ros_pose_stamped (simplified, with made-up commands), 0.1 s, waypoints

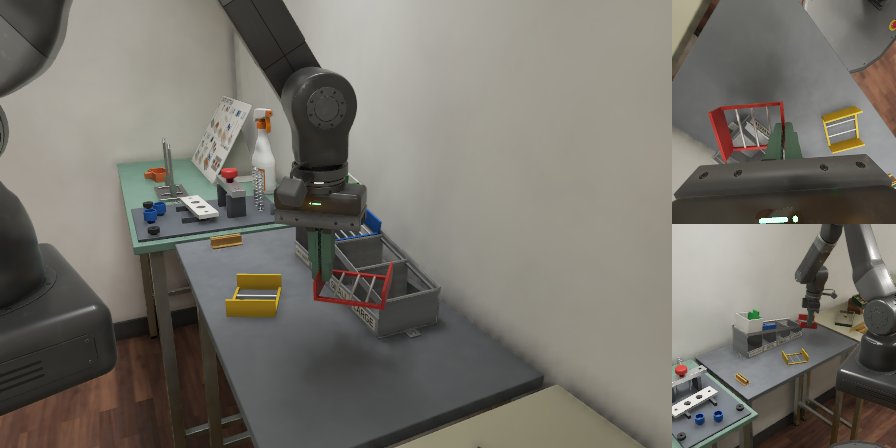R 423 -184 107, 7 4 -100, -55 83 0, 3. Base. Camera 44 -622 381, 64 69 -34, 74 -67 1
pose: {position: {x: 0.4233, y: -0.1838, z: 0.1070}, orientation: {x: -0.290, y: 0.956, z: 0.011, w: 0.039}}
gripper: {position: 0.0026}
base: {forward: 0.0000, left: 0.0000, turn_left: 0.000}

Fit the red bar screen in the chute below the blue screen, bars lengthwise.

pose: {position: {x: 0.4759, y: -0.1584, z: 0.1305}, orientation: {x: -0.507, y: 0.859, z: 0.039, w: 0.062}}
gripper: {position: 0.0000}
base: {forward: -0.0004, left: -0.0003, turn_left: 0.000}
